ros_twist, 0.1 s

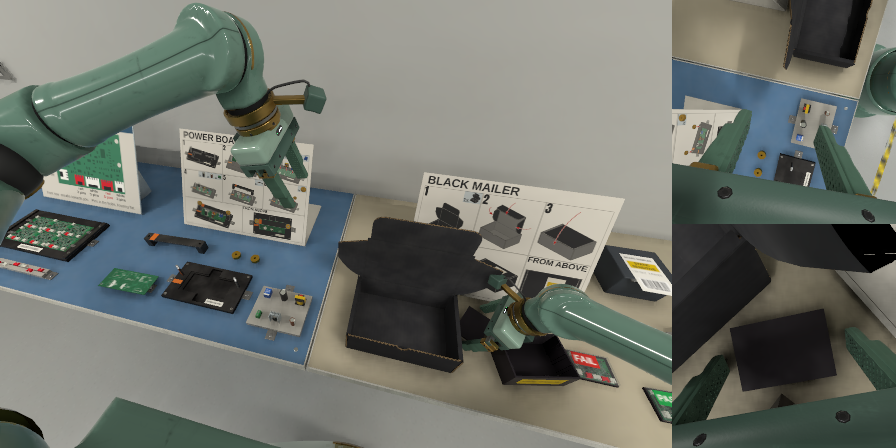R 444 -248 15, 19 34 -92, 87 -49 0, 110. L 448 169 355, 15 -25 -96, -99 1 -15, 60. Base. Camera 113 18 633, 68 16 -72, 23 -97 0

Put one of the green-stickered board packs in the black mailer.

right_twist: {linear: {x: 0.005, y: 0.002, z: 0.001}, angular: {x: 0.00, y: 0.00, z: 0.00}}
right_gripper: {position: 0.078}
left_twist: {linear: {x: 0.000, y: 0.000, z: 0.000}, angular: {x: 0.00, y: 0.00, z: 0.00}}
left_gripper: {position: 0.060}
cmd_vel: {linear: {x: 0.000, y: 0.000}, angular: {z: 0.00}}
